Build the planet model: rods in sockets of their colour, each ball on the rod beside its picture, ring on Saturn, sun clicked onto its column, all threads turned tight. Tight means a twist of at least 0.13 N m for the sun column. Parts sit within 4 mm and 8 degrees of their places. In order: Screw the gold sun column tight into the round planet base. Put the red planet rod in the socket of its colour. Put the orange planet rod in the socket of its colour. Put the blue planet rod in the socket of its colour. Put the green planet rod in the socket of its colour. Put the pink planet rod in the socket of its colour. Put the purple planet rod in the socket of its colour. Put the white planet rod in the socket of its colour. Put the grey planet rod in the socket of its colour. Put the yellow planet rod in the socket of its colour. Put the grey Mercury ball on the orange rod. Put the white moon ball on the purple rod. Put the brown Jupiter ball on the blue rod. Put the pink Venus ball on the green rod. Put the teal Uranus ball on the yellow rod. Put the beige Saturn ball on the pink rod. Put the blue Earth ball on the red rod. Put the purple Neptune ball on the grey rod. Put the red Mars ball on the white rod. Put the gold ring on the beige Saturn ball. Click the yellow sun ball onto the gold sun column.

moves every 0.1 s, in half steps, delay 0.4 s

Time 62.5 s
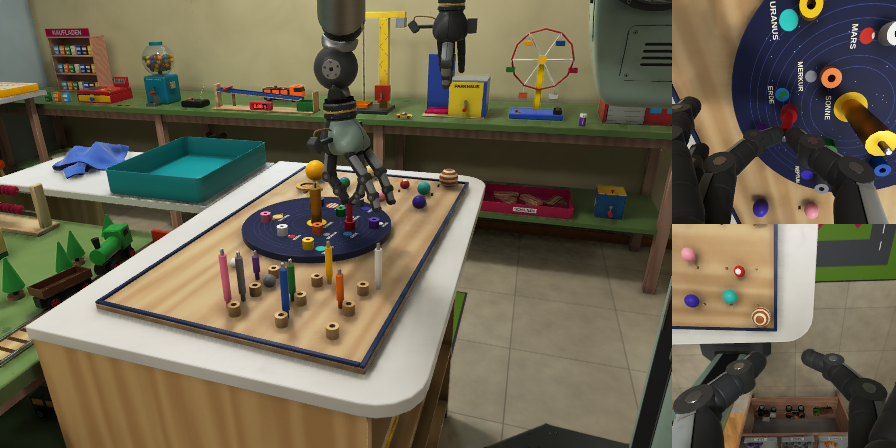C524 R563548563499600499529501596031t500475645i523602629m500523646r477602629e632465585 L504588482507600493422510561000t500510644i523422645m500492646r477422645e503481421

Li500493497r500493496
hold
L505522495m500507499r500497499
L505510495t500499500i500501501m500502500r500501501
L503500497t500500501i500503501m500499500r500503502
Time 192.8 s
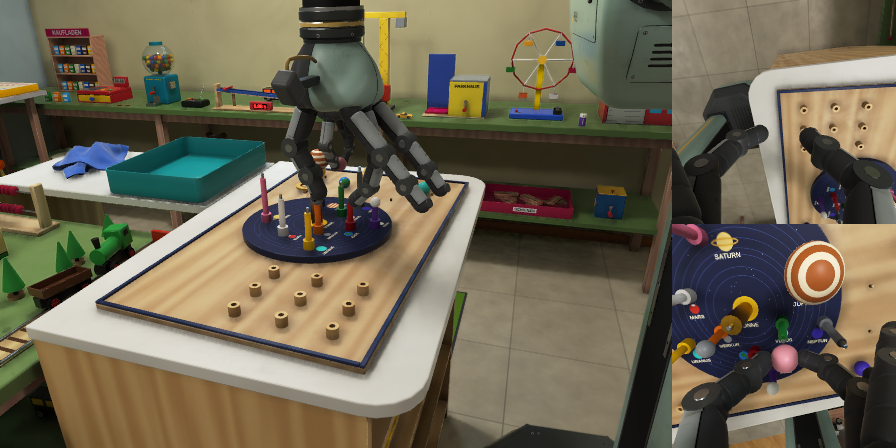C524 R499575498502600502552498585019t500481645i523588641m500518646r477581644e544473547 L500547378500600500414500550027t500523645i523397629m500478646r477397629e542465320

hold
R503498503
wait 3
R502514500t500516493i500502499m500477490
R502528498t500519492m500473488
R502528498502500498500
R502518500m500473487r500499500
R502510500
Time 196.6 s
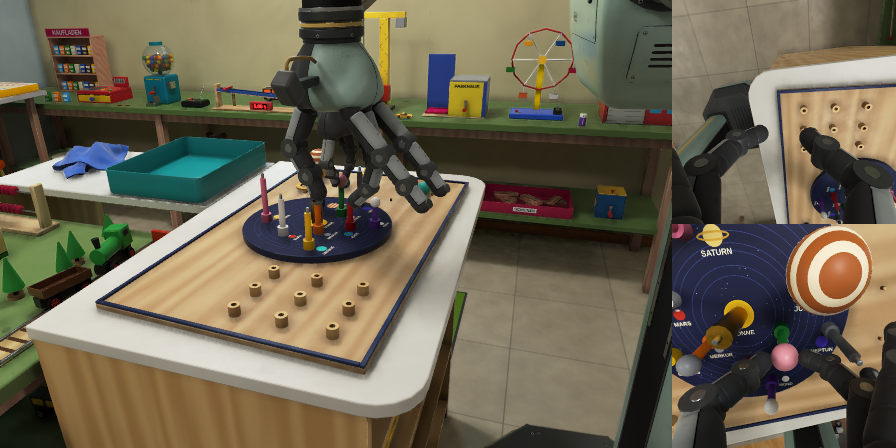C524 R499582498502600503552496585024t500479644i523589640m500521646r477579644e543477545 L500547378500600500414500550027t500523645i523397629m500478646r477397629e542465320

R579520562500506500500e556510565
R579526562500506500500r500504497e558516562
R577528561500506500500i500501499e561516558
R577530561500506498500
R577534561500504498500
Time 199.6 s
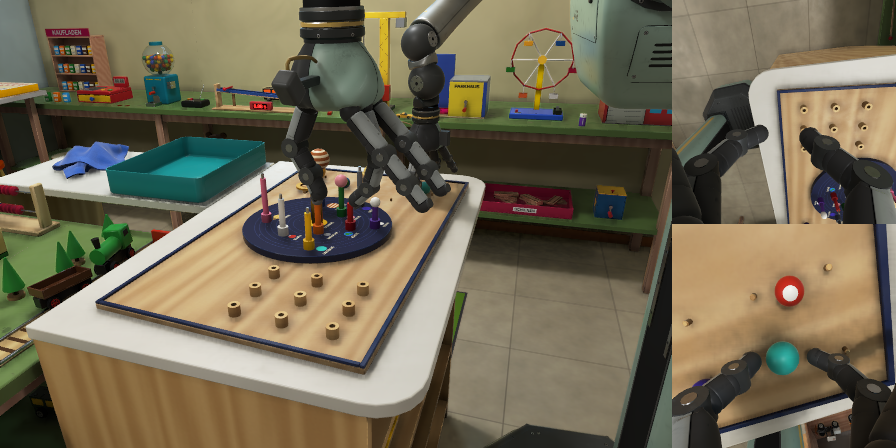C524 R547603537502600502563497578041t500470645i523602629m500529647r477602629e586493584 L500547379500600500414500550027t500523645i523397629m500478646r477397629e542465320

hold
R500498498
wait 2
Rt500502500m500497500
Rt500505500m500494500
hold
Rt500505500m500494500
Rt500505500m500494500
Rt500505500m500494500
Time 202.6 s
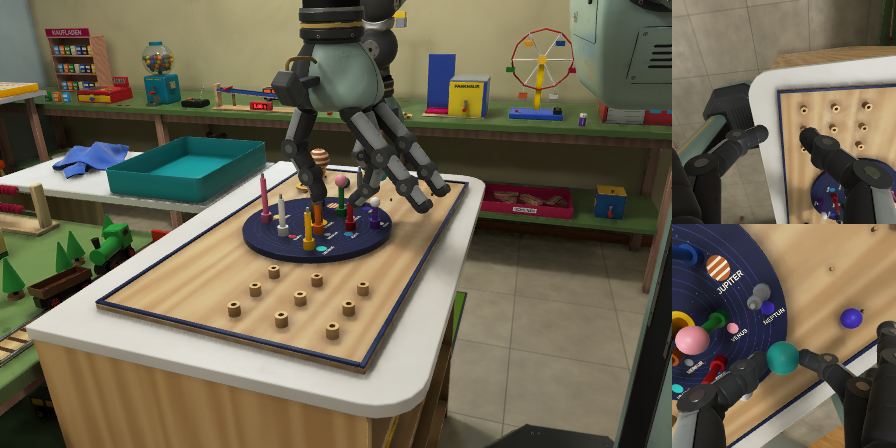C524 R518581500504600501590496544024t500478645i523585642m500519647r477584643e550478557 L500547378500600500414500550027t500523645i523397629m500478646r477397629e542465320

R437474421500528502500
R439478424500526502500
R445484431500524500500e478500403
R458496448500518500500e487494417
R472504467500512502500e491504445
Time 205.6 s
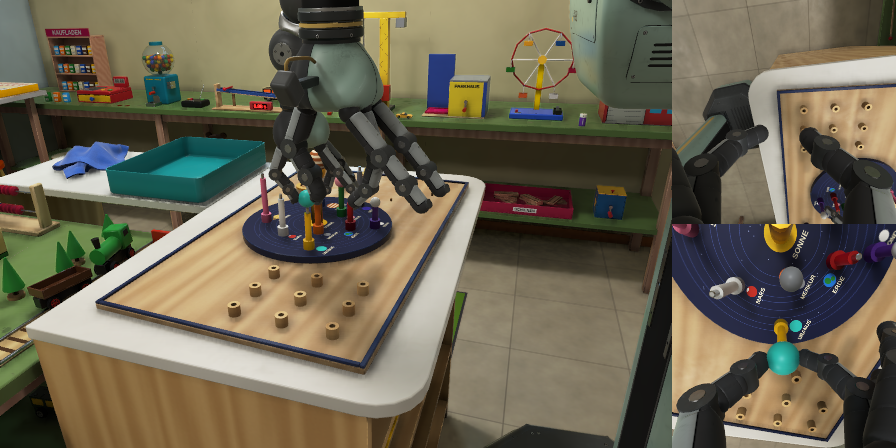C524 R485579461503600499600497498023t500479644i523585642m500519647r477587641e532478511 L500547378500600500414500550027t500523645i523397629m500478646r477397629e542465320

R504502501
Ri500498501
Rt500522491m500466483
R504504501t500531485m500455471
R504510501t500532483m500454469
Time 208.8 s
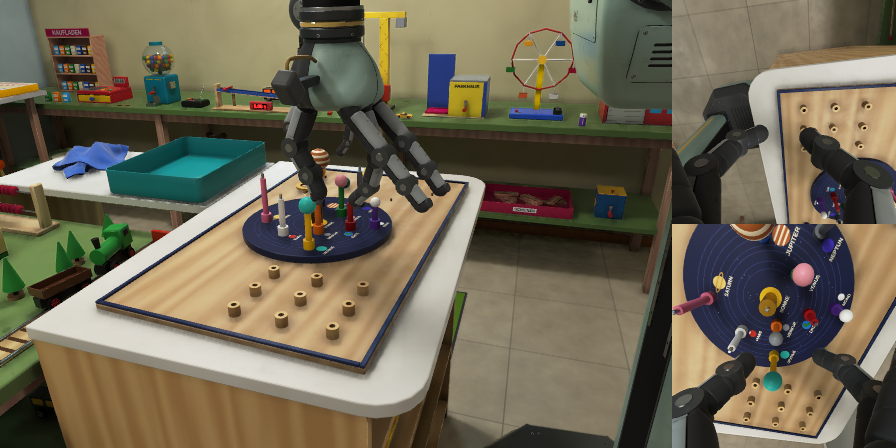C524 R493565485502600499600497495050t500465645i523600632m500533646r477601631e539467532 L500547379500600500414500550027t500523645i523397629m500478646r477397629e542465320

R533504603
R534506601500502500500e553500560
R534508601500504500500e554502554
R532510599500504500500e553508550
R534516599500504500500e550514545
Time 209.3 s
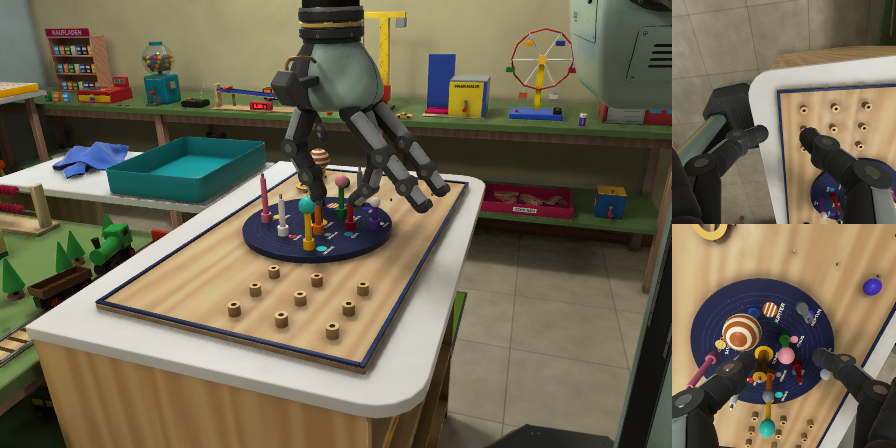C524 R500565510503600499600497492050t500465645i523603629m500533646r477601631e552466554 L500547378500600500414500550027t500523645i523397629m500478646r477397629e542465320

R532520599
R532528599502504500500
R531536595
R530546590500502500500
R528554582500502500500e531546527
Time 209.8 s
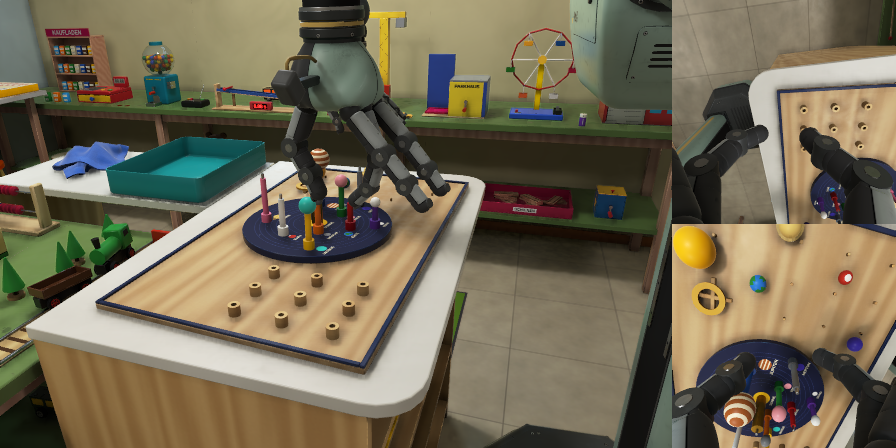C524 R509568540502600498599498489050t500465645i523603629m500533646r477600631e568467570 L500547378500600500414500550027t500523645i523397629m500478646r477397629e542465320

R521566564500504500500e515550517
R515572546e506552511
R509560524e499544506
R506544509
R502522500
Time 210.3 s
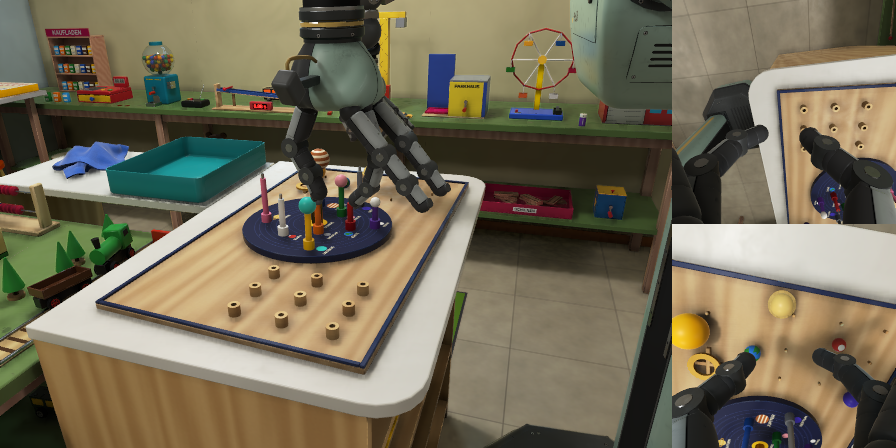C524 R516579563502600498599498487050t500465645i523603629m500533646r477600631e580476580 L500547379500600500414500550027t500523645i523397629m500478646r477397629e542465320

R502506498
hold
hold
hold
hold
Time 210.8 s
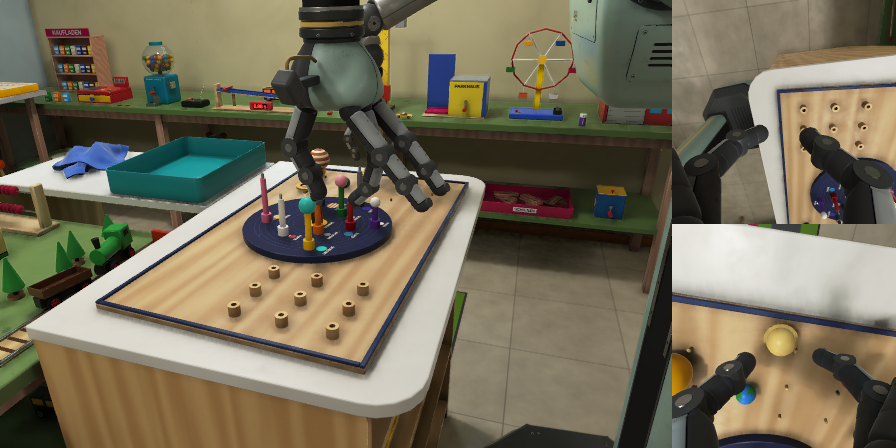C524 R518593570503600499599497485050t500465645i523603629m500533646r477600631e581485582 L500547379500600500414500550027t500523645i523397629m500478646r477397629e542465320

R500498498
R499498496
R500498498
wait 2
R502522500
R502544500502500500500
R504544501
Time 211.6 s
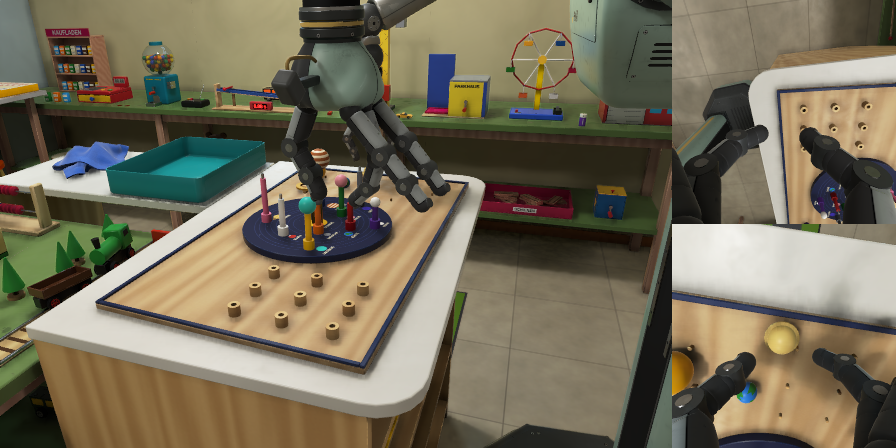C524 R518593569502600499599498485050t500465645i523603629m500533646r477600631e580485581 L500547379500600500414500550027t500523645i523397629m500478646r477397629e542465320

R502532502
R502518500e496522499
R502510498e498518500
Re498510500
hold
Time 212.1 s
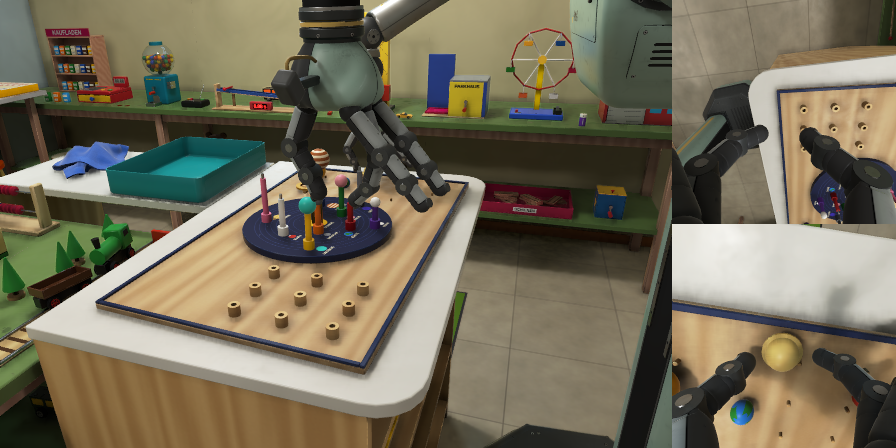C524 R518601570502600500599498485050t500465645i523603629m500533646r477600631e579488581 L500547379500600500414500550027t500523645i523397629m500478646r477397629e542465320

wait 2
Rt500503500m500497500r500502498
Rt500505500m500495500
hold
Rt500505500m500495500
Rt500505500m500495500
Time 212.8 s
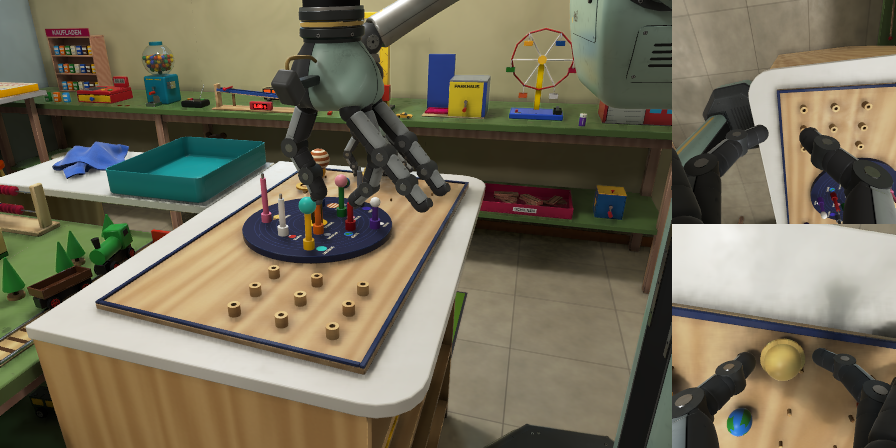C524 R518603570502600500599498485050t500465645i523603629m500533646r477600631e579492581 L500547379500600500414500550027t500523645i523397629m500478646r477397629e542465320

Rt500505500
Rt500505500m500496500
Rt500502499i500499501
Rt500505499i500496503m500491498r500501499
Rt500507498i500494505m500486496r500497502
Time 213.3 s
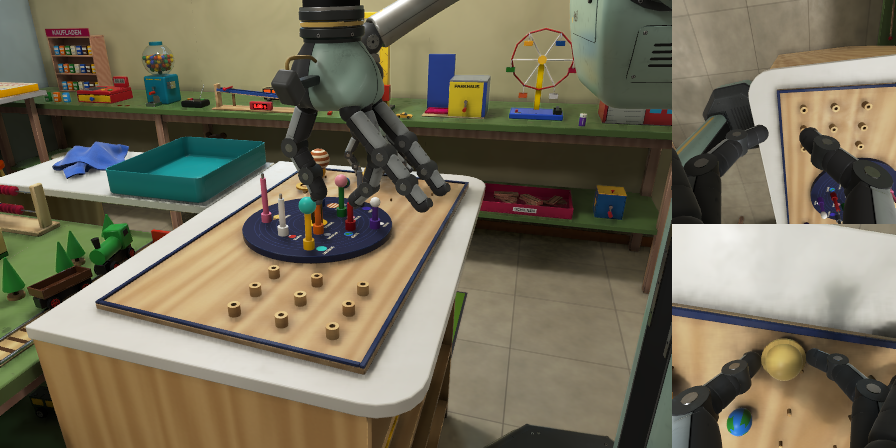C524 R518603570502600500599498485038t500471645i523603629m500527646r477600632e579492581 L500547379500600500414500550027t500523645i523397629m500478646r477397629e542465320

R502484498500502500500t500508498i500494505r500494505
R500460498t500510497i500494505m500486496r500494505
R492436488500504500500i500494505r500496503
R482420470500508500500i500493505r500496502
R467418452500512500500t500509498i500493504r500497502
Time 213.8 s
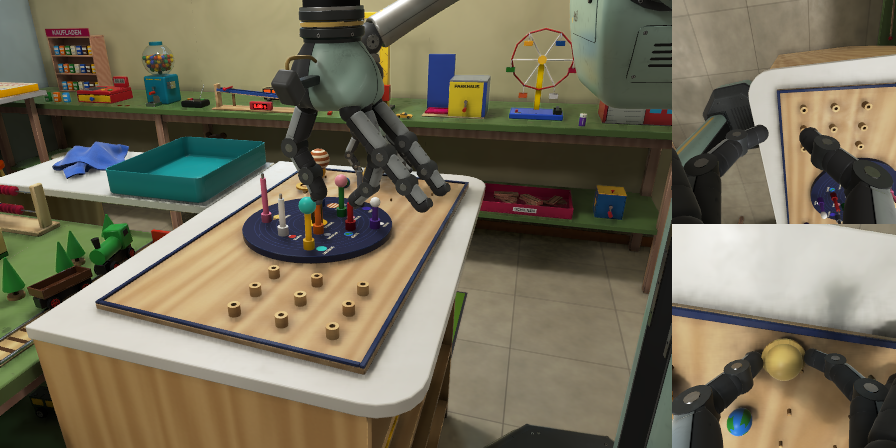C524 R518603570502600500599498485035t500472645i523599632m500525646r477596635e579492581 L500547379500600500414500550027t500523645i523397629m500478646r477397629e542465320

R458428440500512500500i500493504r500497502
R451440432500512500500i500493504r500495503e448466466
R448450428500514500500i500493504r500496502e436458454
R445456423500516500500i500493504e435464449
R445462423500516500500r500497501
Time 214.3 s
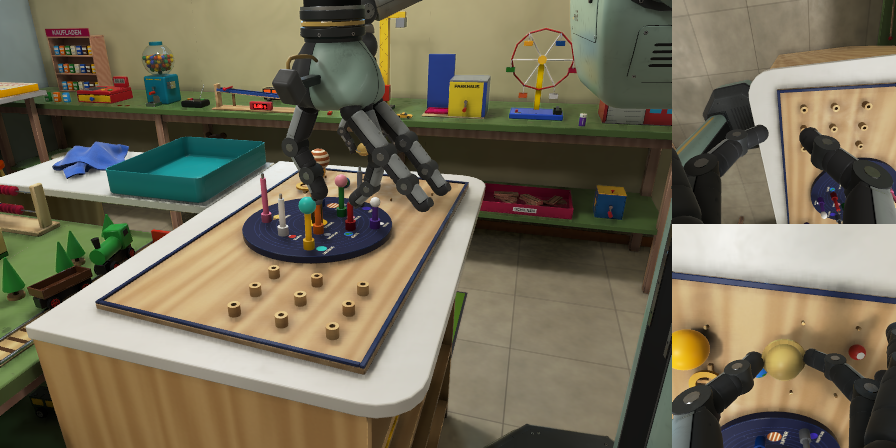C524 R513585562502600499598498478034t500473645i523589639m500525646r477590639e578485580 L500547379500600500414500550027t500523645i523397629m500478646r477397629e542465320

R445468421500514500500i500496502r500496502e437480442
R443470420498514500500r500495502e435474431
R441472420500516500500r500495502
R442474418500516500500
R444478418500516500500e444484417
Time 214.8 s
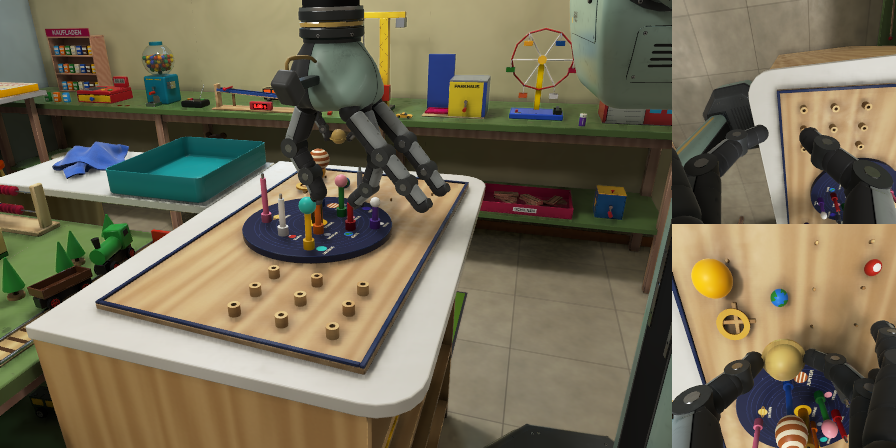C524 R499574543502600499594498466034t500473645i523581644m500525646r477585642e563476569 L500547379500600500414500550027t500523645i523397629m500478646r477397629e542465320

R443478420500514502500e447484411
R443476422500514502500e451500412
R443480420500516502500e453512406
R445484423500516502500e455514396
R448488428500514500500e462516390
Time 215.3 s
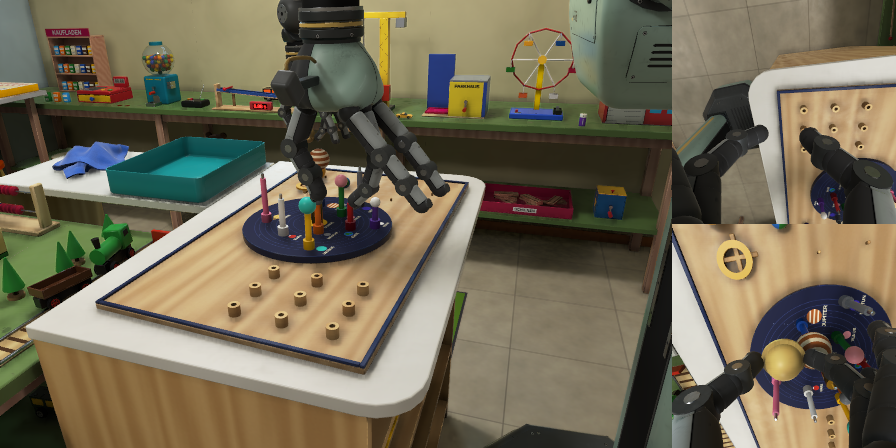C524 R481566519503600498587497452034t500473645i523579645m500525646r477579644e547471549 L500547378500600500414500550027t500523645i523397629m500478646r477397629e542465320

R458496440500510500500
R470504457500508502500
R486510479
R497512495500502502500
R502508502
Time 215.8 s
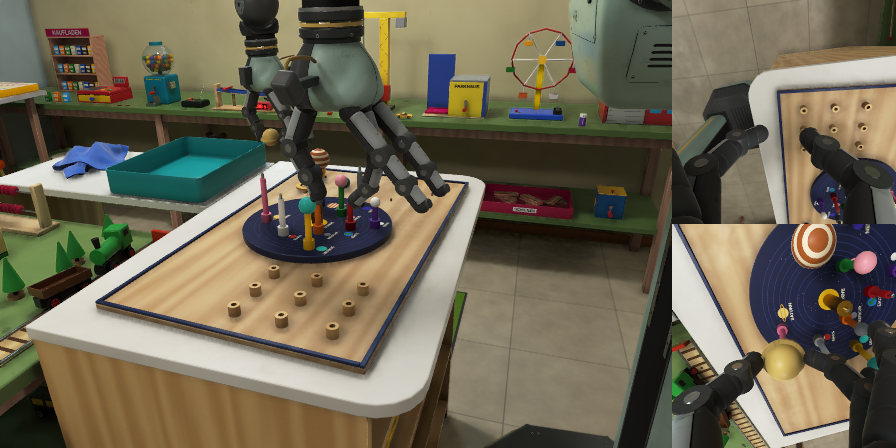C524 R467562500503600498581497441034t500473645i523579645m500525646r477579644e535472523 L500547378500600500414500550027t500523645i523397629m500478646r477397629e542465320

R503504503
hold
hold
hold
hold
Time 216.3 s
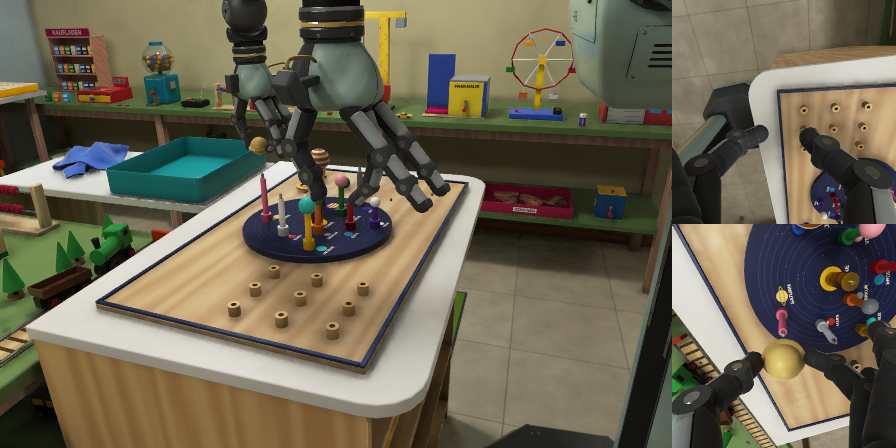C524 R462565493502600497578497438034t500473645i523579645m500525646r477579644e532476513 L500547379500600500414500550027t500523645i523397629m500478646r477397629e542465320

hold
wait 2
R507500504
hold
hold
R506498501
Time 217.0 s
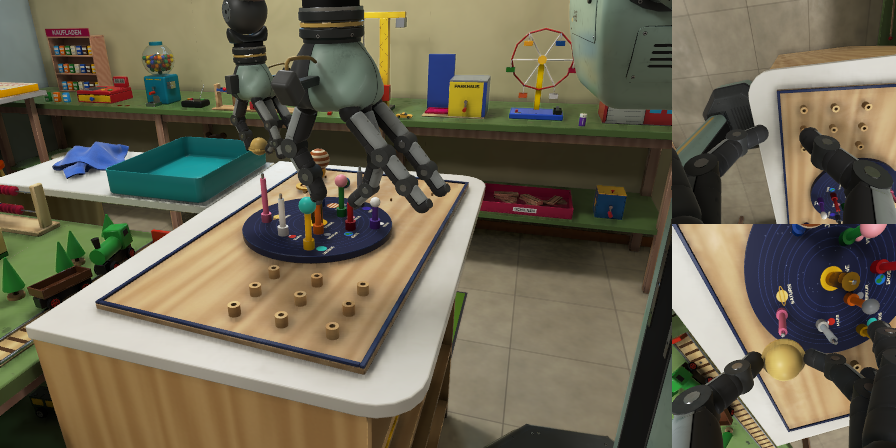C524 R462565493502600497578497438034t500473645i523579645m500525646r477579644e532477513 L500547378500600500414500550027t500523645i523397629m500478646r477397629e542465320

hold
R504500501
R504524501498500498500
R504548501497500495500
R504544501
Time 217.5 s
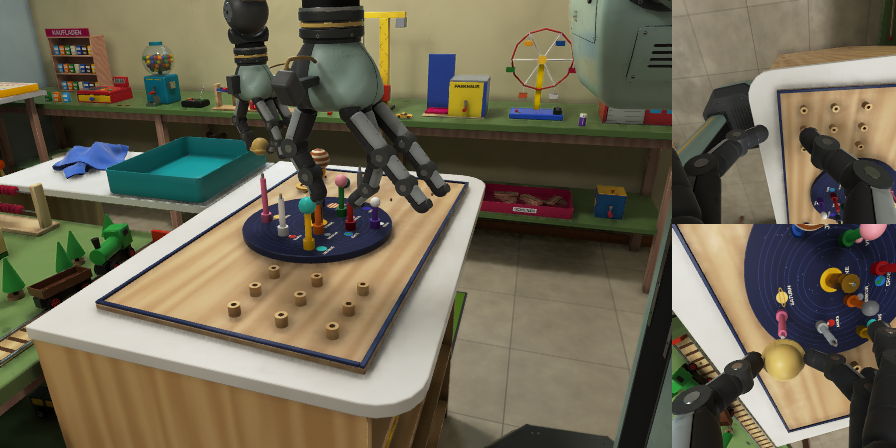C524 R462565493502600497578497438034t500473645i523579645m500525646r477579644e532476514 L500547378500600500414500550027t500523645i523397629m500478646r477397629e542465320

R503524503
R504510501500500500500
R506506501
R506504501
hold
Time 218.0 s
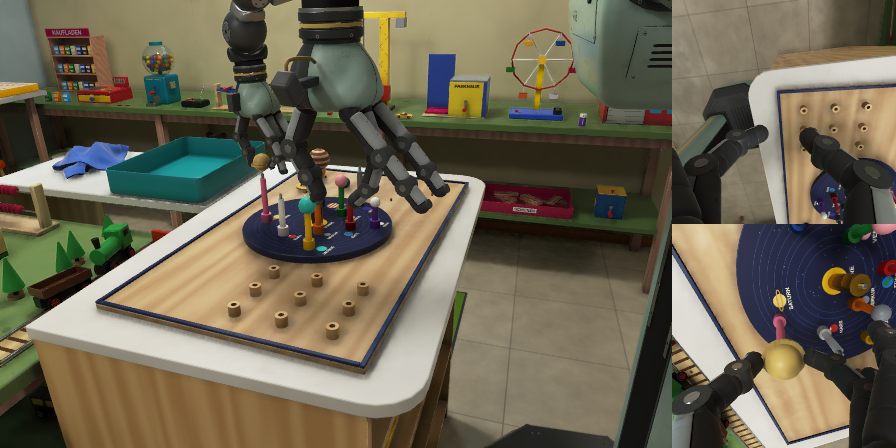C524 R462573493504600496578494438034t500473645i523579645m500525646r477579644e531482512 L500547378500600500414500550027t500523645i523397629m500478646r477397629e542465320

R503500503
hold
hold
Rt500507498i500499500m500489497r500499501
Rt500503499m500496499r500499500
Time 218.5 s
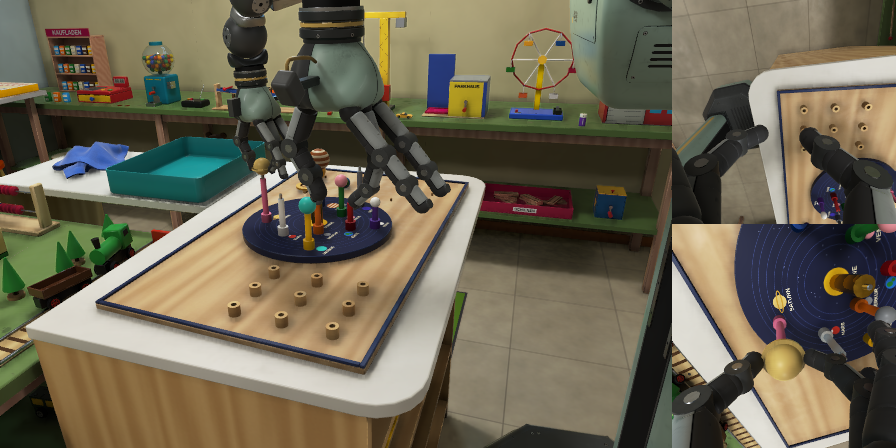C524 R462575493504600496578494438034t500473645i523579645m500525646r477579644e531483511 L500547378500600500414500550027t500523645i523397629m500478646r477397629e542465320

Rt500499500i500501500m500501500r500500499
Ri500501500r500501500
Rt500499500m500501500r500501500
Rt500499500
Rt500497500m500502500
Rt500493500i500507496m500506500r500506497
Rt500494500i500513492r500514492
Rt500496500i500514492m500504500
Ri500515490r500513491
Ri500512491r500511492
R504496501i500509493r500509493
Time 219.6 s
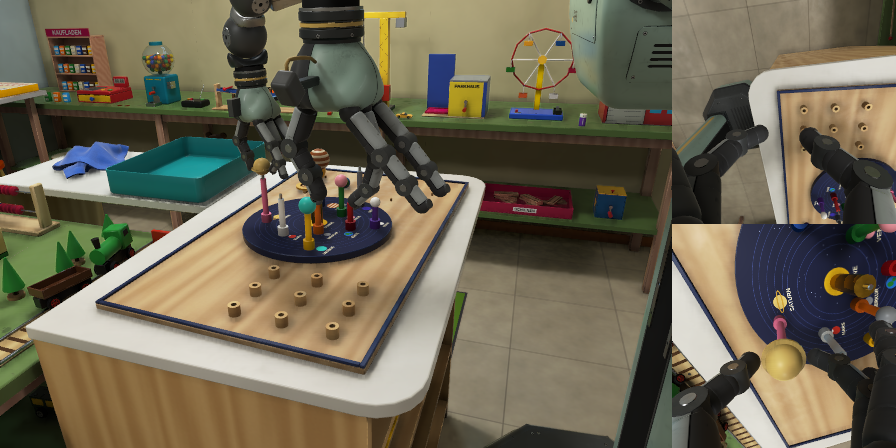C524 R462575493504600496578494438044t500468645i523582644m500530646r477581643e531484511 L500547378500600500414500550027t500523645i523397629m500478646r477397629e542465320

R506478501
R506458501r500504497
R506464501i500501499
hold
hold
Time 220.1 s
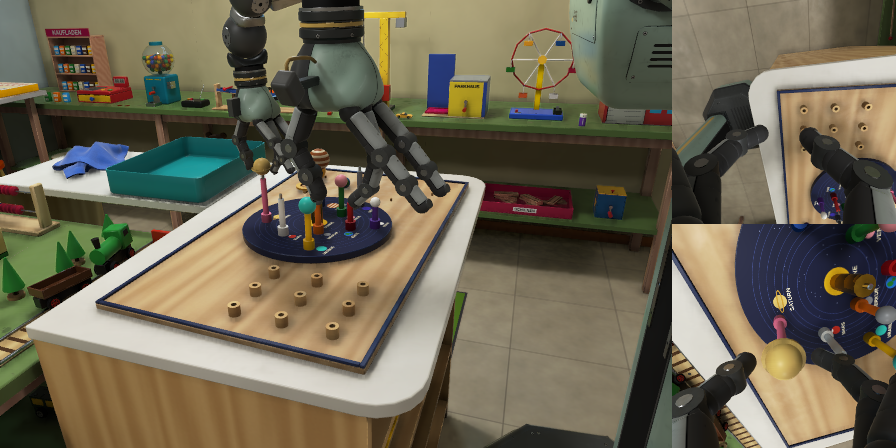C524 R462575493504600496578494438049t500466645i523600632m500532646r477598632e531483511 L500547378500600500414500550027t500523645i523397629m500478646r477397629e542465320

R503500503
Rt500501500m500499500
R506494501502500502500t500505500m500495500
R506490501503500505500t500508500m500492500
R506490501501500504500t500511500m500489500
